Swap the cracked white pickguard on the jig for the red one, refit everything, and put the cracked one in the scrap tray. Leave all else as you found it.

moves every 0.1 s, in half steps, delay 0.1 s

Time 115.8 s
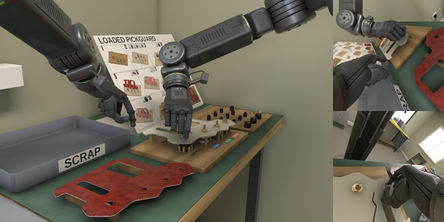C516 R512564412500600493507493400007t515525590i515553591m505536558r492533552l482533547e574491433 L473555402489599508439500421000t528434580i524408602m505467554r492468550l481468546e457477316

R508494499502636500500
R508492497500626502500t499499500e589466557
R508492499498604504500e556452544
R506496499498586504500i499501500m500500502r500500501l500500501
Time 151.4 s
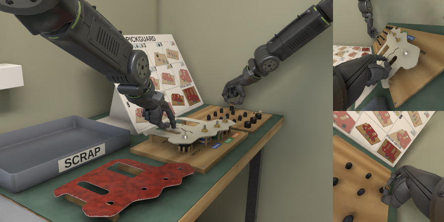C516 R560567506495600506432493573006t515526590i515550593m506537553r492536547l482535543e622478452 L496564418492599512443505418000t528434580i524400599m505467554r492468550l481468546e463485335

Re519528492 Li502521507
Re528540487 Li502523507
Re528544485 Li501524507
Re526548481 Li501525507
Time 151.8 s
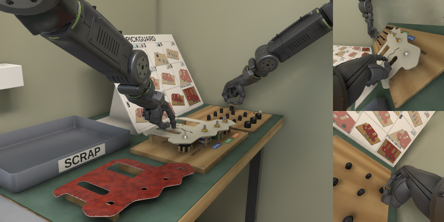C516 R559568506495600505432493573006t515525590i515550593m506537553r492536547l482535543e624481451 L496564418492599512443506418000t528434580i524401599m505467554r492468550l481468546e463485335

Re524550478 Li501526507
Re521552476 Li501527507
Re517554476 Li501528507
R500500500498500500500e511552475 Li501526506
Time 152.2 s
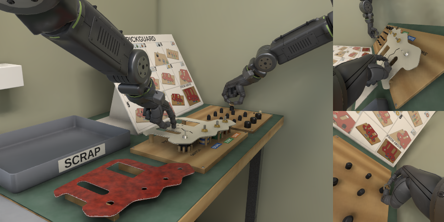C516 R559568506496600505432493573006t515525590i515550593m506537553r492536547l482535543e628488448 L496564419492599512443506418000t528434580i524402600m505467554r492468550l481468546e463485335

R502502502486500497500e492534485 Li501527506
R502504504472500495500 Li501528506
R499506506459500492500
R496506504454500493500 Li501528506
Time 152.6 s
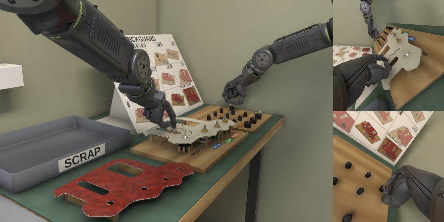C516 R560568507497600500432498573006t515525590i515550593m506537553r492536547l482535543e628494445 L496564419492599512443506418000t528434580i524403600m505467554r492468550l481468546e463485335

R494506501464500494500 Li501529506
R494506497478500498500
R496508498 Li500530506
R500508498496500500500t501505498i501496498
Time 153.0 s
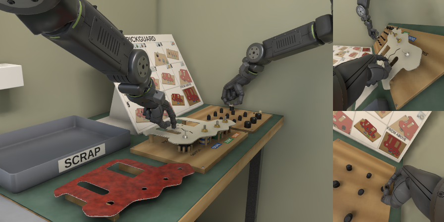C516 R560569507500598479432515572006t515526590i515550593m506537553r492536547l482535543e618494446 L496564419493599512443506418000t528434580i525403600m505467554r492468550l481468546e463485335

R500508498t500502499i500498499 Li499531506
Rt500499500i500501500 Li499532506
Rt500499500
Rt500498500i500502500 Li499533505
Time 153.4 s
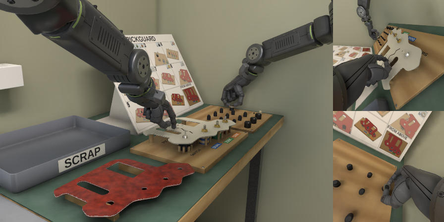C516 R560570506500598478432516572007t515525590i515551592m506537553r492536547l482535543e616495445 L496564419493599512443506418000t528434580i525404600m505467554r492468550l481468546e463485335

Rt500497500i500503500
Rt499495500i499506500m500500501r500500501l500500501
Rt499495500i499507499m500499505r500499503l500499503
Rt499498500m500498506r500497504
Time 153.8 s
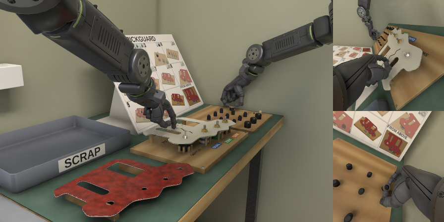C516 R560570507500598478432516572013t515520590i514556592m506537553r492536547l482535543e616495445 L496563419493599513443506418000t528434580i525406601m505467554r492468550l481468546e463485335

Rm500499506r500499505l501498504
Rm500500505l500500503
Rr500500502 Li498531505
Ri500499500r500500502l500500501
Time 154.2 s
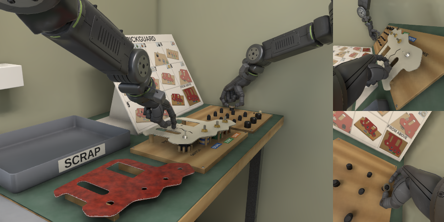C516 R560570507500598478432516572016t514519590i514560592m506536561r492534552l482534547e616495445 L496563419493599513443506418000t528434580i525406601m505467554r492468550l481468546e463485335

Rl500500501
Rr500500502
Rl500500501
hold
Rr500500501l501499501
Rl501499501
R496500498 Li498530505
hold
Rm500500501
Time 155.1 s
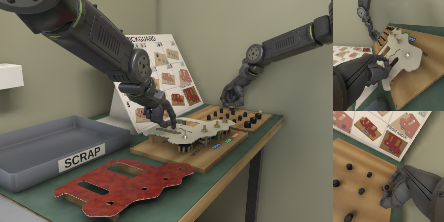C516 R560570507500598478432516572015t514519590i514559591m506536562r492534556l482533550e616495445 L496563419493599513443506418000t528434580i525406601m505467554r492468550l481468546e463485335

hold
hold
R496490502491498491500t500501500
R496480502482494482500
R492464501474482475500
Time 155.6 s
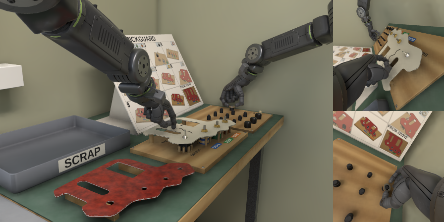C516 R560570507502597476432519571015t514520590i514559591m506536563r492534556l482533550e616495445 L496563419493599513443506418000t528434580i524406601m505467554r492468550l481468546e463485335

R492458497476476475500e342456490 L493528491489500509500i499529505
R493466491482478484500e363460486
R498500498500500500500 L498500500500500500500
hold
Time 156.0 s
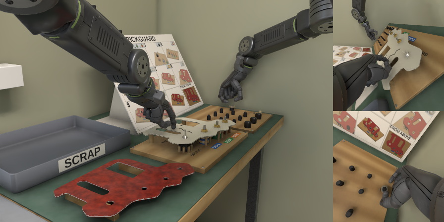C516 R559567507511594469430530565015t514520590i514559591m506536563r492534556l482533550e603491446 L496563419493599513443506418000t528434580i525405601m505467554r492468550l481468546e463485335

hold
Li498523503
Li498517502
Li498514501
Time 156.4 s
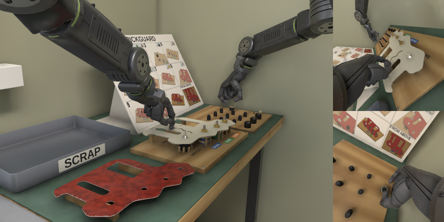C516 R559567507511594469430530565015t514520590i514559591m506536563r492534556l482533550e604491446 L497562420495599515443509418000t528434580i525420606m505467554r492468550l481468546e462485334

R502494498508502503500 L497506494i499511501
R503490494517502506500 L497498494i499509501
R505482488527504511500 L496488496i499507500
R504474478535504514500 L498478496i499505500
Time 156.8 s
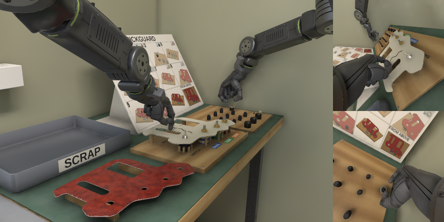C516 R559566508510596473430526567014t514520590i514559591m506536563r492534556l482533550e608492446 L497562419494599514443508418000t528434580i525423606m505467554r492468550l481468546e462485334

R503468468538506518500 L500476496i499499500
R500462458540504518500 L502480496i501488498
R497460451536504518500 Li501485497
R491462449530502517500 L500496498i500487497
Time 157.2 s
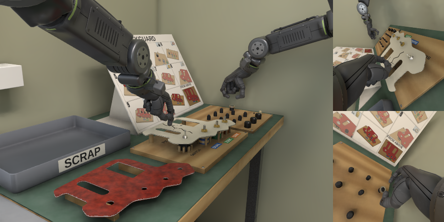C516 R560562505502600494431506572014t514520590i514559591m506536563r492534556l482533550e628490447 L496559419493599513443506418000t528434580i525419605m505467554r492468550l481468546e462483333

R490470459521502512500 Li499492498
R493482473
Li500498499
hold
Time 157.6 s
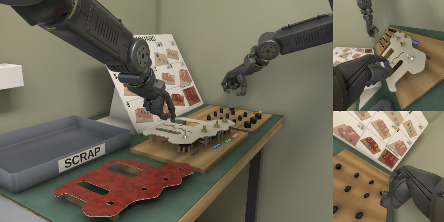C516 R558557499496600505432493573014t514520590i514559591m506536563r492534556l482533550e637490445 L496558419493599512443506418000t528434580i524408603m505467554r492468550l481468546e462483333

R500498496
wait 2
L500498498
R500496498e500502504 Le498502502
Re502508504 L500496498e496508500
Re506514505 Le494514497
